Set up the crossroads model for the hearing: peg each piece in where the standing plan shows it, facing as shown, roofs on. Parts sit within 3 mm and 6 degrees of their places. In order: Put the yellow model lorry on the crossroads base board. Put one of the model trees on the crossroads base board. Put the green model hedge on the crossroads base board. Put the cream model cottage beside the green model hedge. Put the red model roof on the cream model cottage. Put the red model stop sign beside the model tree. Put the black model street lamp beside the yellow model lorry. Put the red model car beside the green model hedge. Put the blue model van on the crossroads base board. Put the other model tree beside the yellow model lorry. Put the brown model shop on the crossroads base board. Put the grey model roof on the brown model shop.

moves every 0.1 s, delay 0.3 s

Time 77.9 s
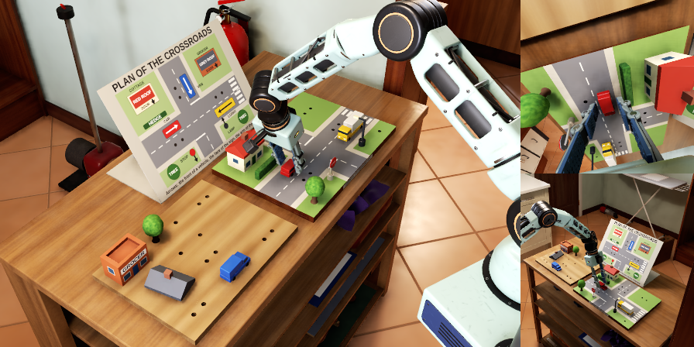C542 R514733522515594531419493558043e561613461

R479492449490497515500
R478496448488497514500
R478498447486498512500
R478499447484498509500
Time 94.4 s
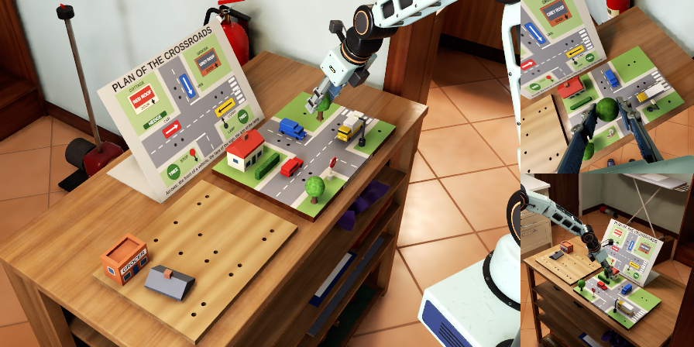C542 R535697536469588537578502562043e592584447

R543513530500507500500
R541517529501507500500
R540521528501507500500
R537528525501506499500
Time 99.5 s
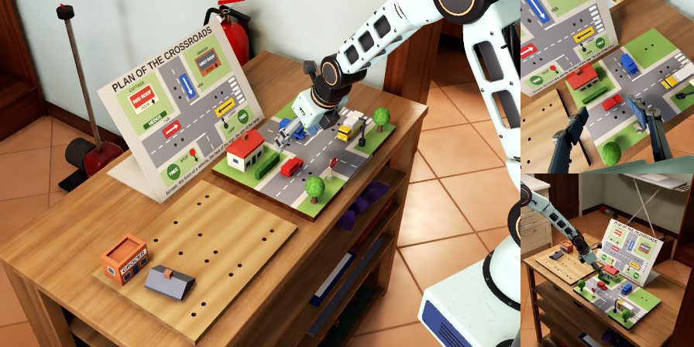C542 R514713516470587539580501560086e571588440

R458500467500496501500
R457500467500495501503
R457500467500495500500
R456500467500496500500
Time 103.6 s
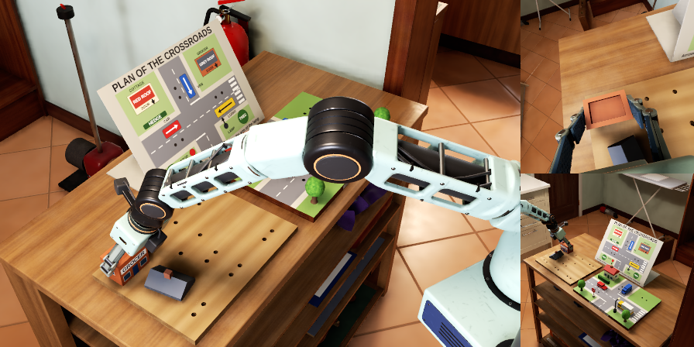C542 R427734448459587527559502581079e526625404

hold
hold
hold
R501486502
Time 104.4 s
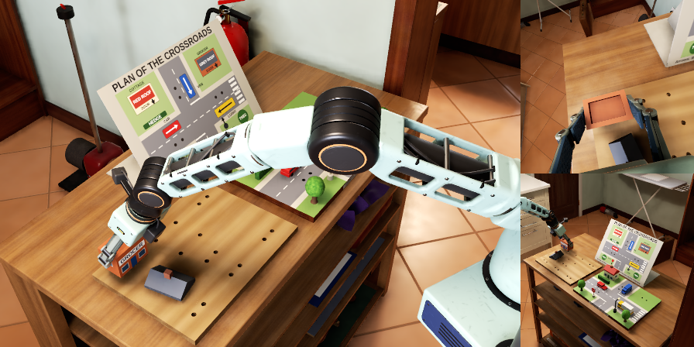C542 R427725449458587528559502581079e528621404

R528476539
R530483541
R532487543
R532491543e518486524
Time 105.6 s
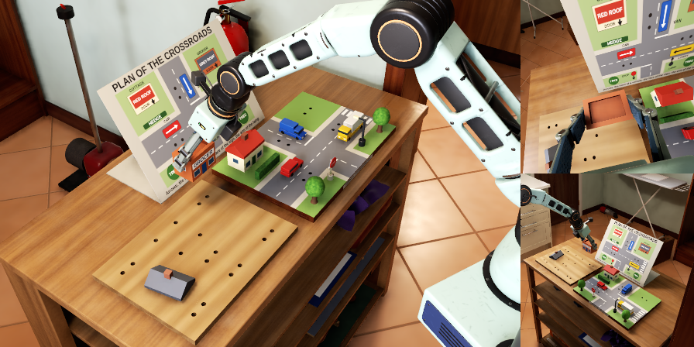C542 R465704501458586529559502581079e554597435

R532500544
R533500544
R532500543
R532499543
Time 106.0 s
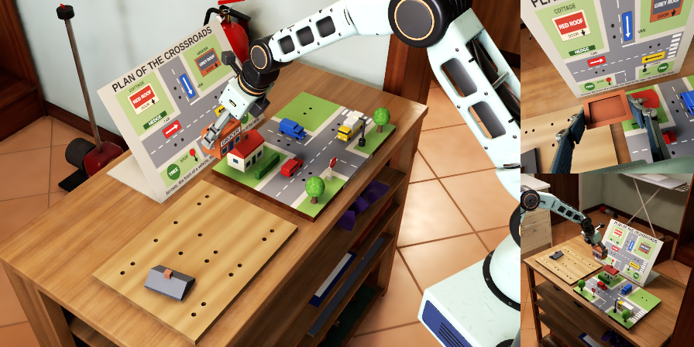C542 R477704517458586529559501581079e560597444

R532500544
R532500543
R532500544501501501500
R532502543
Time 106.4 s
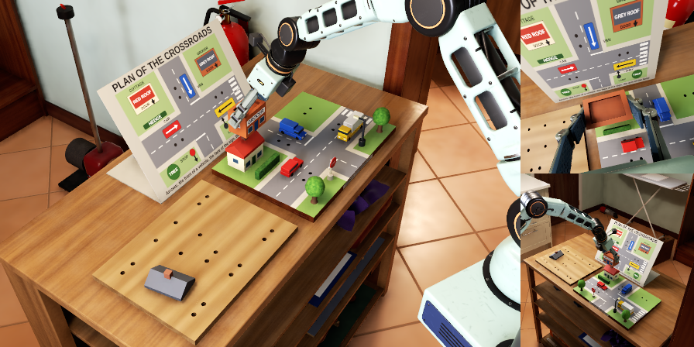C542 R491704536458586529559501581079e569600456

R532504543
R532505544
R532507544
R531511542
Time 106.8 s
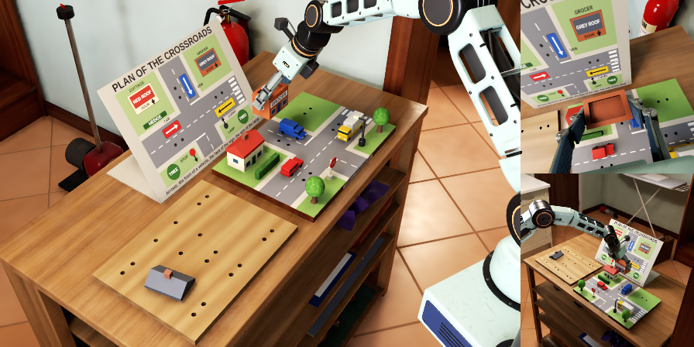C542 R505705555458586530560501580079e577606466

R531515542
R529521539
R526527535
R519532526
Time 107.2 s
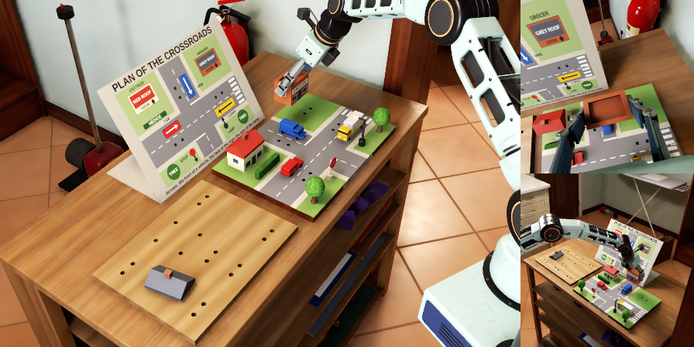C542 R520709574458586530560502580079e584617477

R512534517
R505528509
R502519503
R500509501
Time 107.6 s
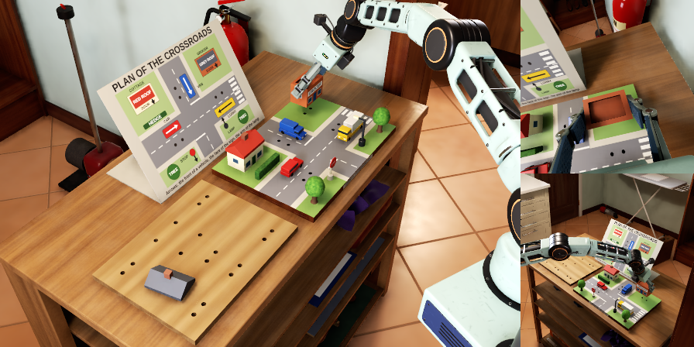C542 R530721588457585530560502580079e588636486

R500503500
hold
hold
R500501499
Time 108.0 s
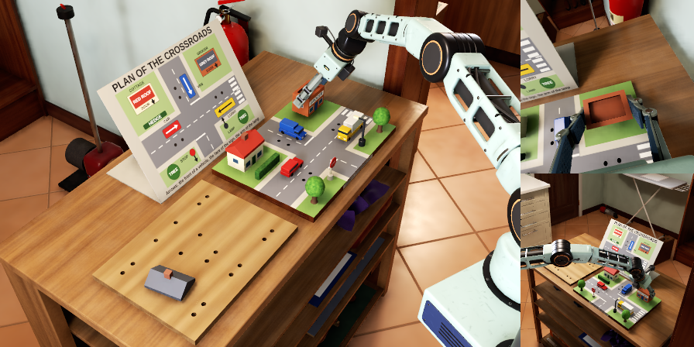C542 R531728590458585531560501580079e588644488

R500503499
R500505499
R500505500
R500506500
R500506500
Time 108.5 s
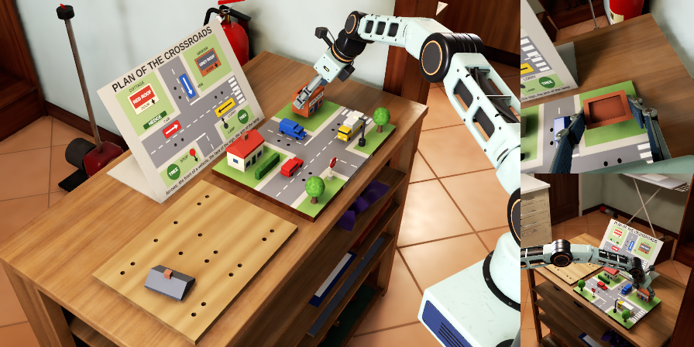C542 R531729589458585531560501580079e588644488

R500504500
hold
hold
R500502500499500500517
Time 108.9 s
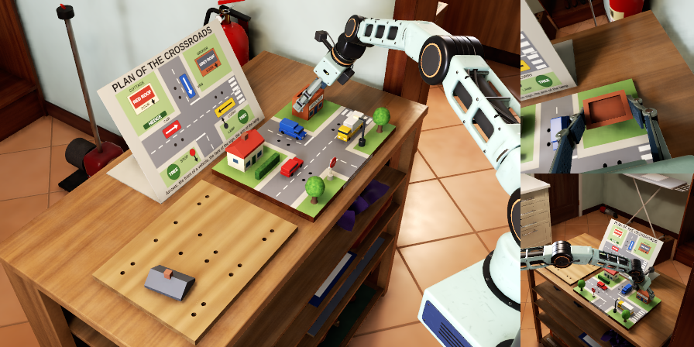C542 R531732589458585531560501580079e588646488

hold
R500502500500500500500
hold
hold
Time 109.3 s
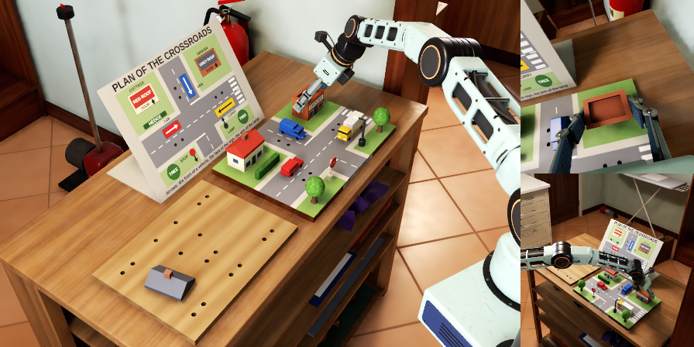C542 R531732589458586530560502580088e588647488

hold
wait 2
R500485500
R499471498500499500500
R495462489500494500500
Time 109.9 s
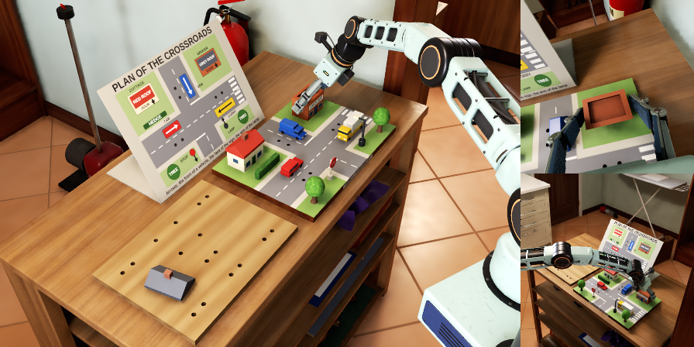C542 R531732589458585530560502580096e588646488

R488463478500489500500
R481471466500486500500
R476482456499484500500
R474491452499484499500
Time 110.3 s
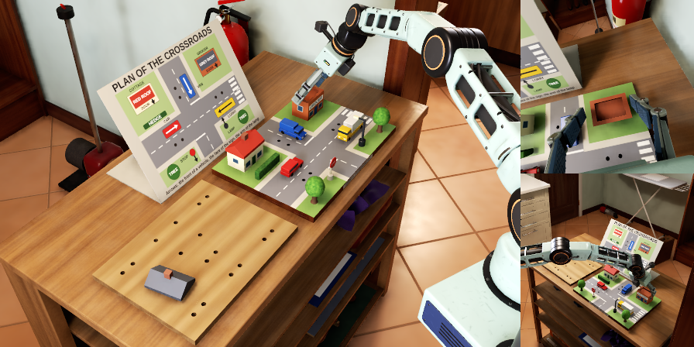C542 R530720586456585528556501583096e589635486

R474495451499484500503
R473498449499484500500
R475500451499484500500
R474501450499484500500
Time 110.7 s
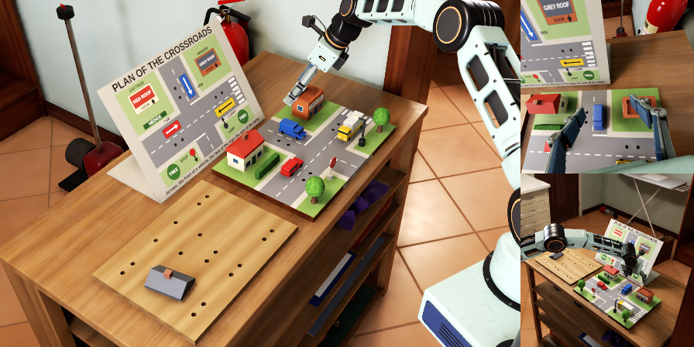C542 R520713570452585520538500592096e590624482

R474501451499484500500
R473500451500484500500
R474500450500484500500
R474500449499484500500
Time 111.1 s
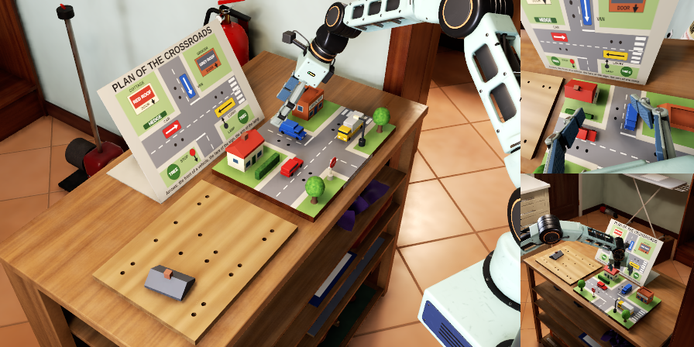C542 R509712548449585508515500599099e590615477

R475500451499484500500
R474500451499484500500e486495492
R474500451499484500503
R474500450500484500500
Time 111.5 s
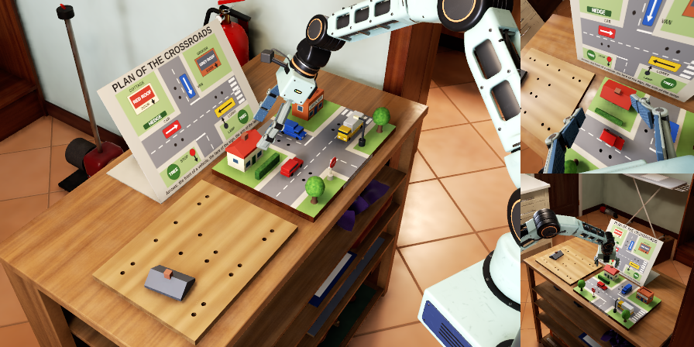C542 R497712527448585496491499600099e587611474

R475500451500484500500
R474499450500484500500
R474500451499485500500
R474500450499484500500
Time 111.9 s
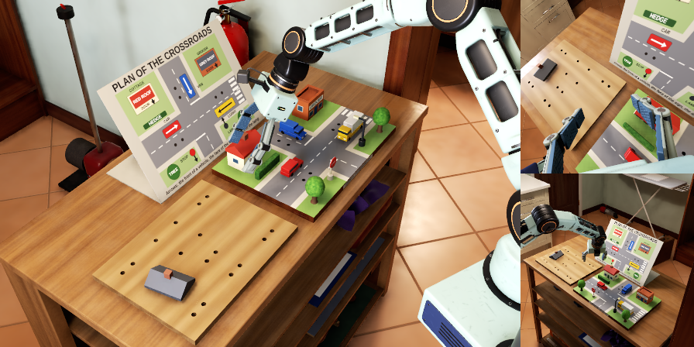C542 R485712506451586484468499595102e581609470

R475500452500484500500
R475500451500484500500
R475500450500485500500
R474501451500485500500
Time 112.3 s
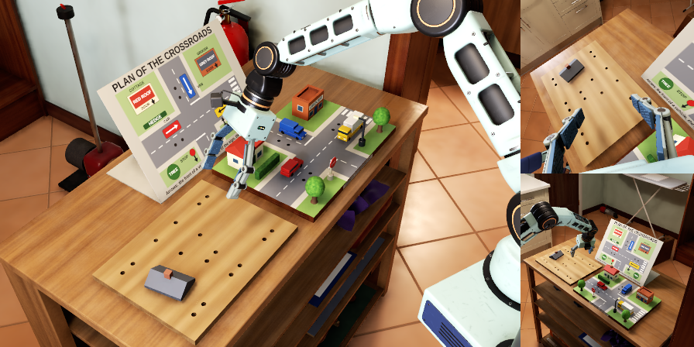C542 R474712484456586473447499584102e573610467

R474503451500484500500
R475507451500484500500
R476511453500485500500
R480517460499486501500
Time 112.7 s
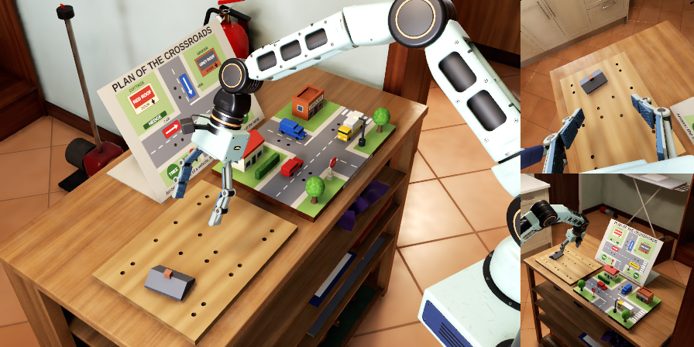C542 R463712462463586464428499570102e563613463

R485522471500488501500
R491523483500492500500
R496519493500496500500
R500511499
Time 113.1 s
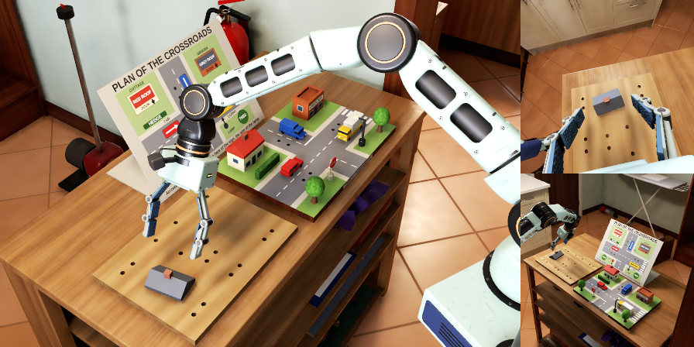C542 R452717443473586456414499552102e550621458

hold
R500500500500500501500
hold
hold
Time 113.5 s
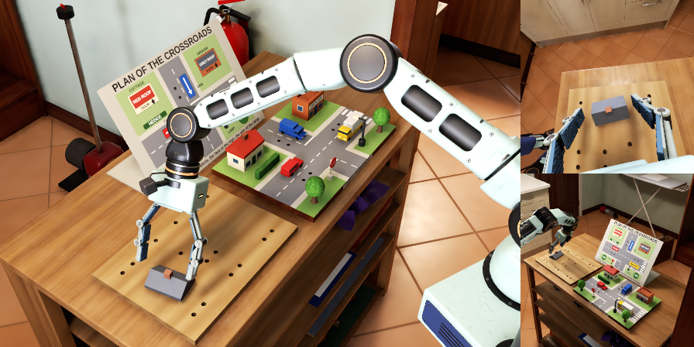C542 R450725438476586454410499544102e545628457

R500517501
R500532500
R500530500
R500516500
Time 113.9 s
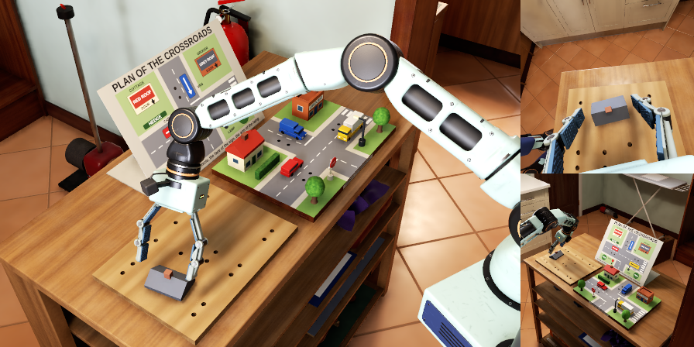C542 R450725438476586454410498544102e546628457

R500506500
hold
hold
R501500500500500500460
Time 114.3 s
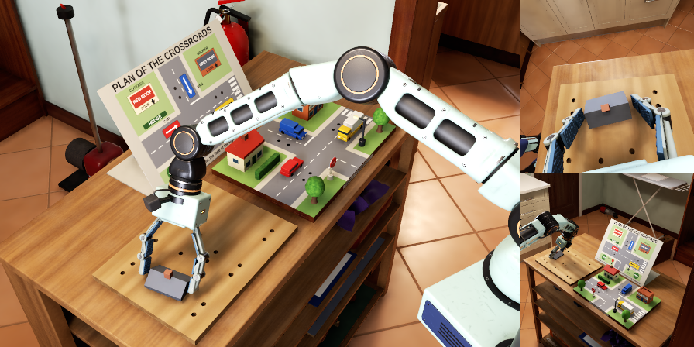C542 R450736438476585454410499544102e544634458

R501500500500500500460
R500500500500500500460
R499499500500500500460
R500500500500500500460
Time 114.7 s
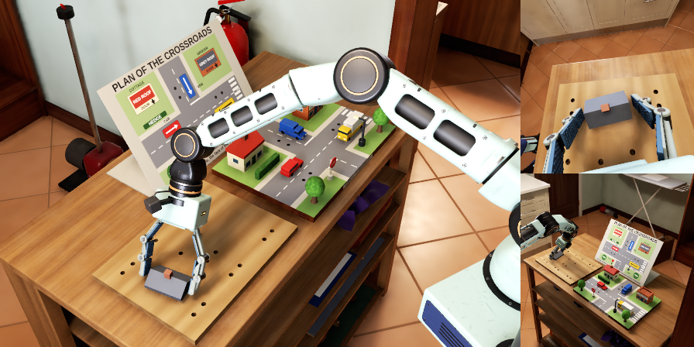C542 R450736438476585454410498544102e544635458

R500500500500500500490
R500499500500500500490
R500497500500500500490
R500494500
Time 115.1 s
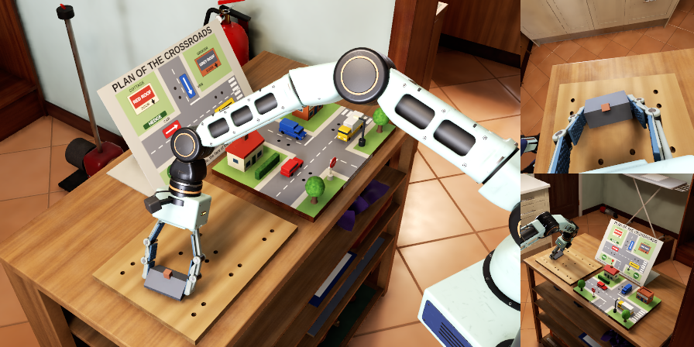C542 R450736438476586454410498544085e544635458

R500489500
R500486500
R500490500
hold
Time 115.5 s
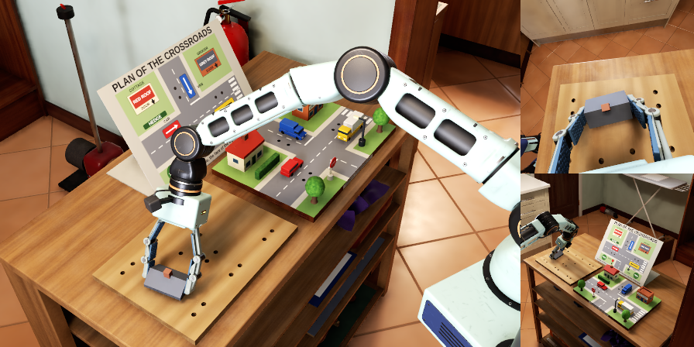C542 R450735438476586454410498544085e544634458

R500500500
hold
R500497501
R501487503500504500500
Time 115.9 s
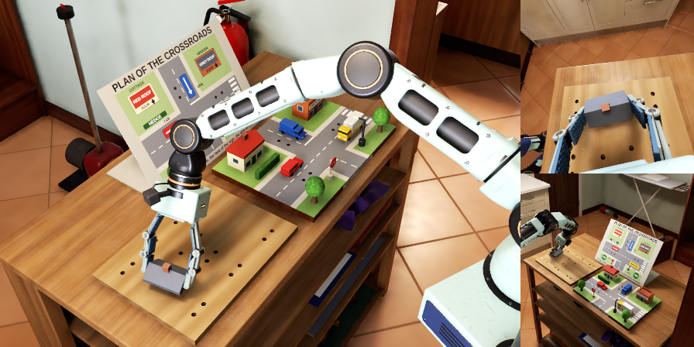C542 R450731438476586454410498544085e544632458

R503476507500508500500
R510468518500511500500
R516467530500513500500
R520472540499514500500
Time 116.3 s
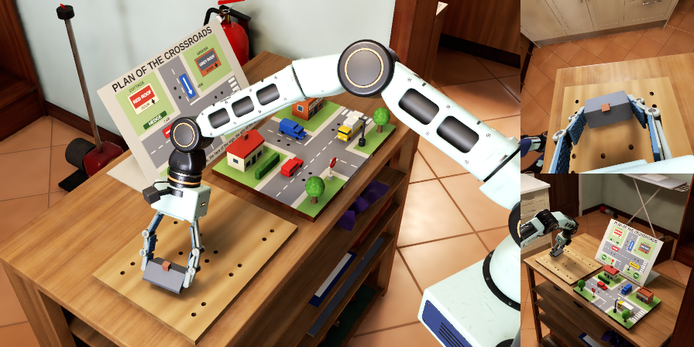C542 R450729438475585455411499546085e545630458

R522479544499515499500
R524486546500515499500
R525490547500515500500
R525494548500515500500
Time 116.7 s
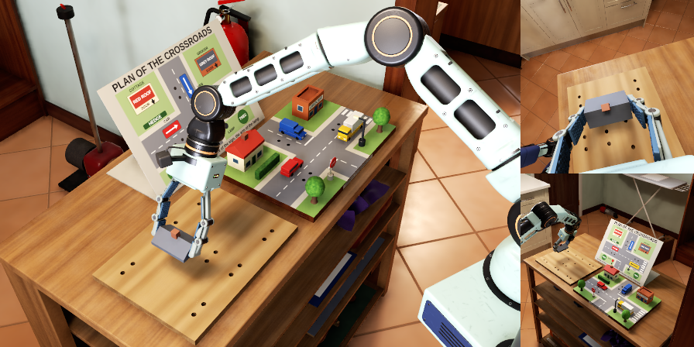C542 R458715452465585461423498564085e559615462

R525496548500514499500
R524498548500514499500
R525499548500515500500
R525500548500515500500
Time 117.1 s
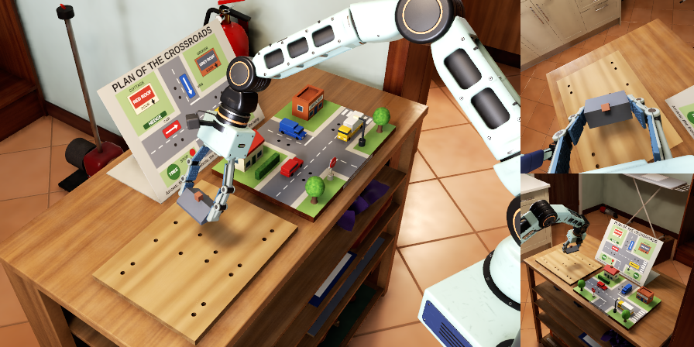C542 R467711470459585468438499578085e568610465

R525500548500515500500
R525500548501515500500
R525499548501515500500
R525499548500515500500
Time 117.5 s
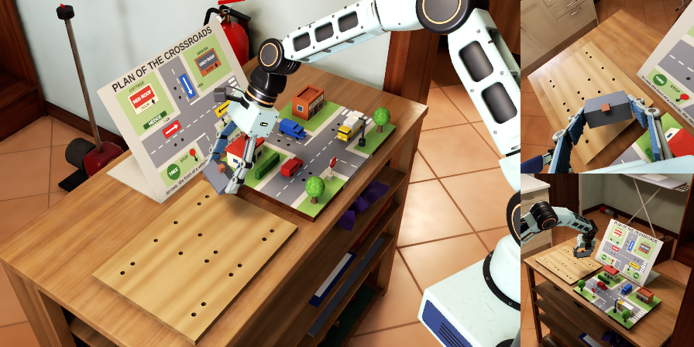C542 R478711491453586478456500590085e577608468

R525500548500515500500
R526501549501516500500e508502504
R525500548501515500500
R525500548500515500500
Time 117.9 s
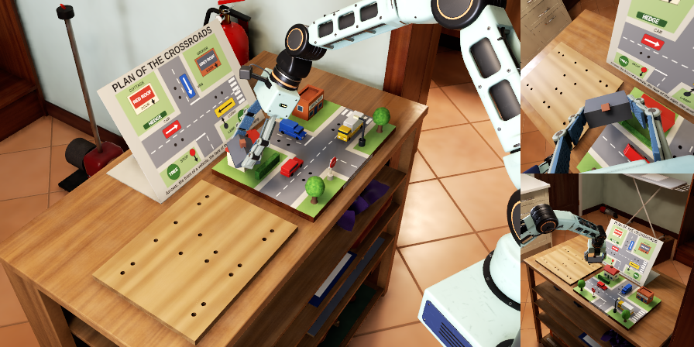C542 R489711512449585488477500597085e584608471

R526500548500515500500
R525500548500515500500
R525499549501516500500
R525500548501516499500
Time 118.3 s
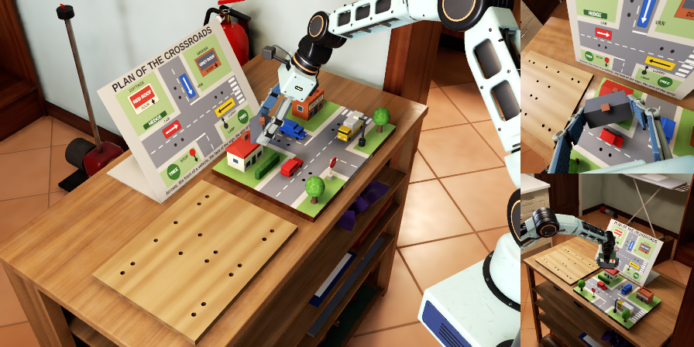C542 R500711533448586500500500600085e588611474

R526500548501515500500
R526501548501515500500
R526501548501515500500
R525503548501515500500
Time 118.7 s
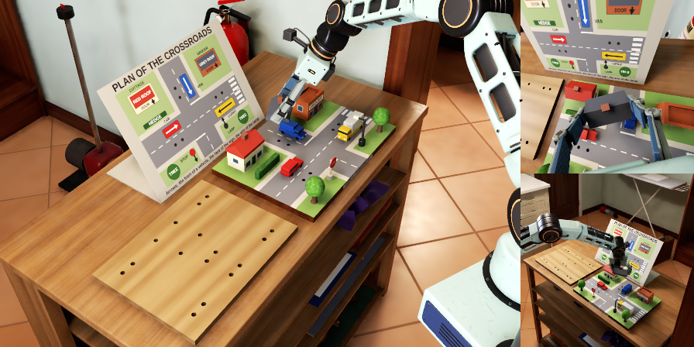C542 R512711554450586511523501597085e589616477

R524506546501515500500
R521512540501514500500
R516516531501512500500
R509519519501508500500
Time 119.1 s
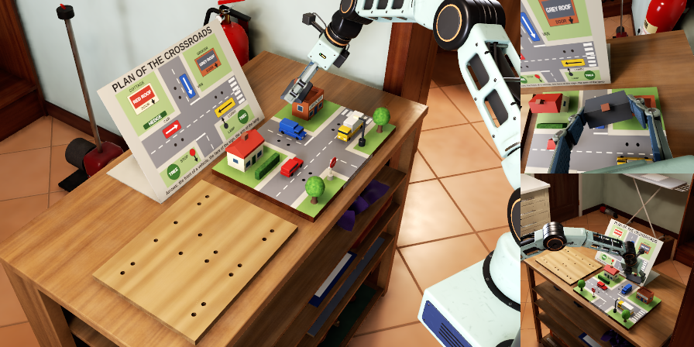C542 R524712575453586522544501590085e590625482

R504517509501505500500
R501510502
hold
hold
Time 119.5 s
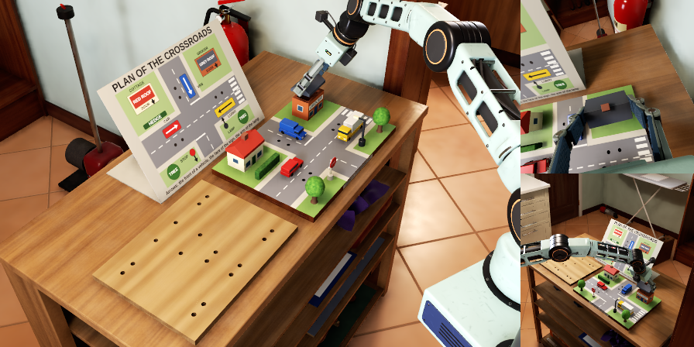C542 R531719588457586529558501581085e588638487

hold
R500502500
R500504500
R500506500
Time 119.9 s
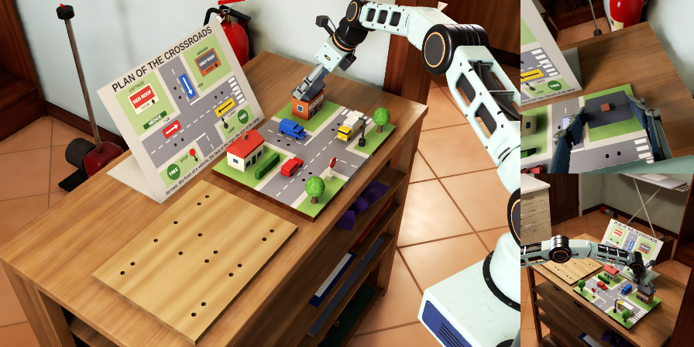C542 R532721589458585531560501580085e588639487

R500506500
R501505500
R501503500
R500502500
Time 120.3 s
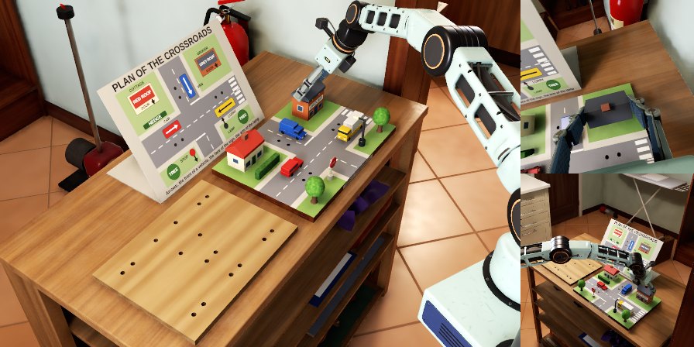C542 R532723589458586531560501580085e588640487

hold
hold
R500502500500500500517
hold
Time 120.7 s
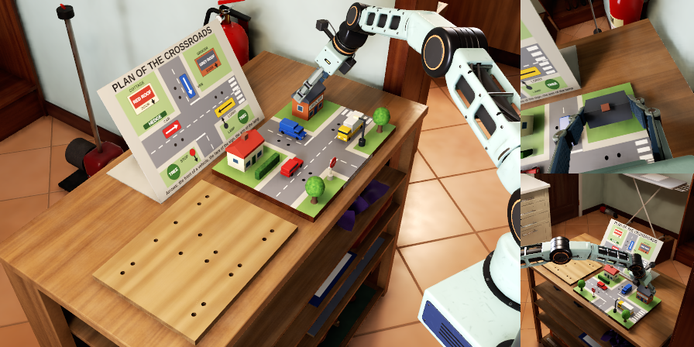C542 R532724589458585531560501580085e588640487

hold
hold
hold
hold
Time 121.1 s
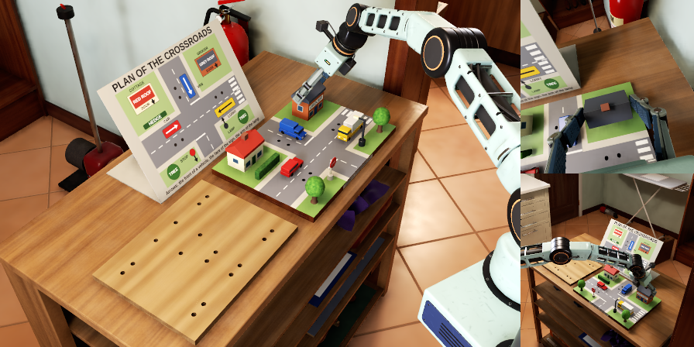C542 R532724589458586530560501580101e588641487

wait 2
R500489500500503500500
R500477500500505500500
R501464498500508500500
R502458495500511500500
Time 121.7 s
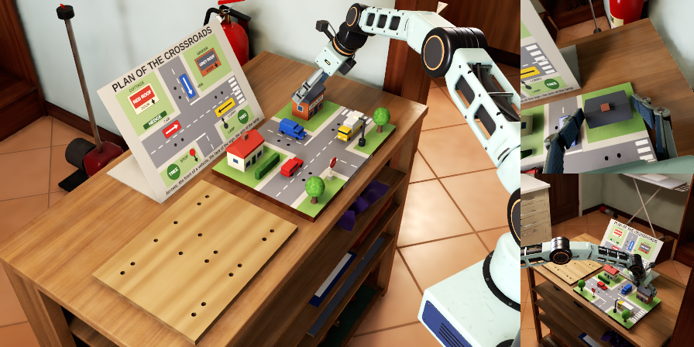C542 R532724589458586531560501580102e588641487

R503454492500512500500
R505455487499512500500
R509462482499512499500
R510471477500510499500
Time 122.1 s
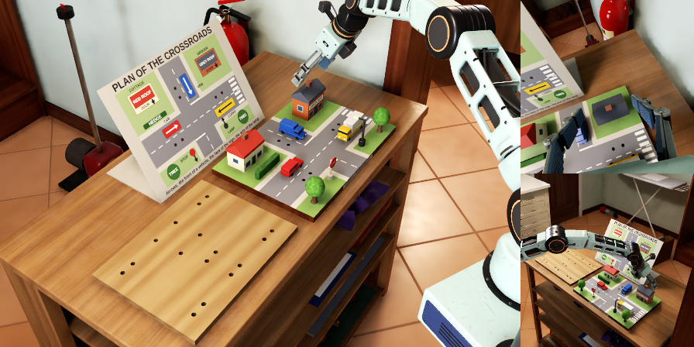C542 R532708588462585536570501571102e587628483

R510483477500508500500
R509492481499506500500
R505498489
hold
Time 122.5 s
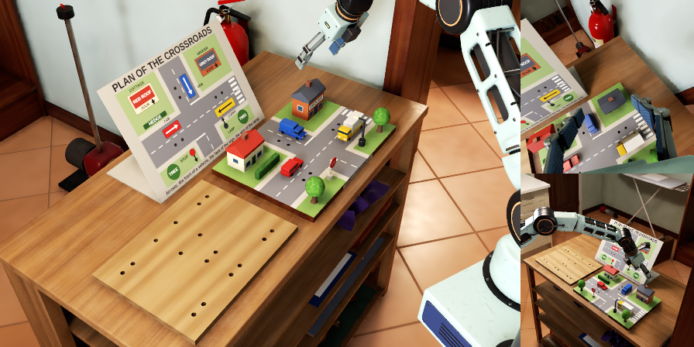C542 R535693579469585542581501559102e586609472

R500500500
hold
R500500500
hold
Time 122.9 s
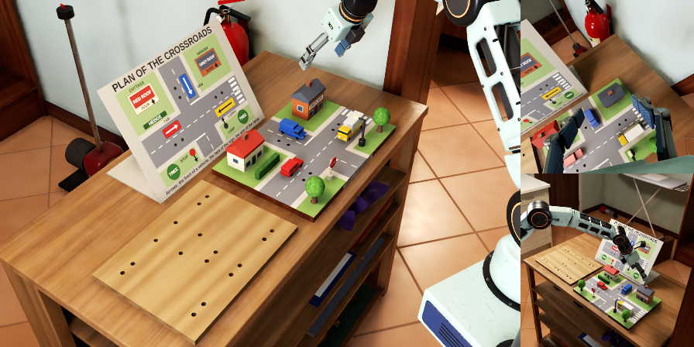C542 R537692575470586542583501556102e586603467

hold
hold
hold
hold
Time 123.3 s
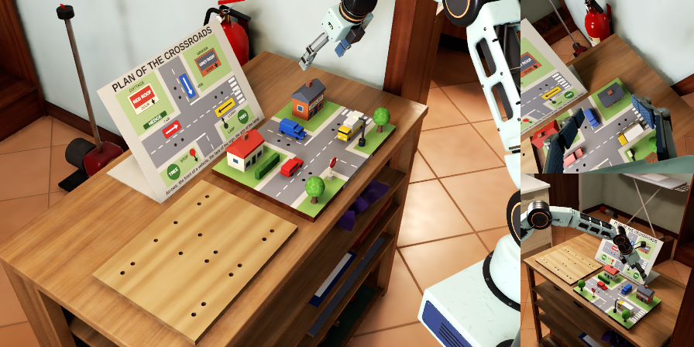C542 R537692575470586542583501556102e586603467

hold
hold
hold
hold
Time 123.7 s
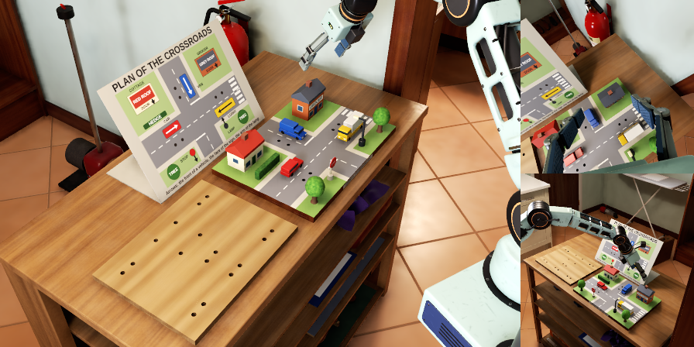C542 R537692575470586542583501556102e586603467

done
